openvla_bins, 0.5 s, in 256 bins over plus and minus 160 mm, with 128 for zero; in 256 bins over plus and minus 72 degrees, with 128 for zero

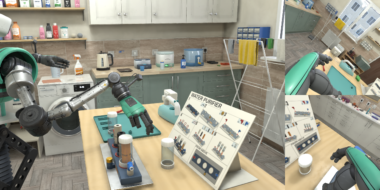R 4 130 1045, 25 89 38, 54 20 -82, 67, tips 15 6 124, 24 88 126, 6 88 125, -10 40 66, -22 39 59. L -526 -206 1694, 80 38 -47, -55 14 -82, 96, tips 15 12 123, 21 -106 124, 4 -106 125, -13 -107 122, -28 -104 102. Base. Camera 570, -2 -97 -24

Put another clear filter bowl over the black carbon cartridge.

192 140 153 145 136 103 178 128 128 128 128 128 128 128 128 128 128 128 128 128 128 128 128 128 128 128 128 128 255 128 128 128 128 128 128 128 128 128 128 128 128 128 128 128 128 128 128
